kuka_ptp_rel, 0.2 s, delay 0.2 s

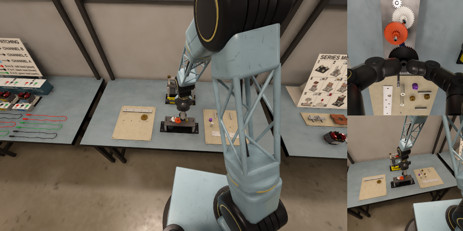R joints -35 31 -8 123 4 24 17, 551 250 1032, 6 -2 -100, 99 12 6, 6, tips 0 -18 158, 30 94 176, 0 12 160, -30 98 176. Torso joints 650. Base. Camera 11 216 1790, 56 10 -82, 17 -98 0

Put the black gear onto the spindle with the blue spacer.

PTP_REL {A1 0.35, A2 1.31, A3 0.35, A4 0.02, A5 0.19, A6 -1.36, A7 -0.17}
GRIP(0.4)
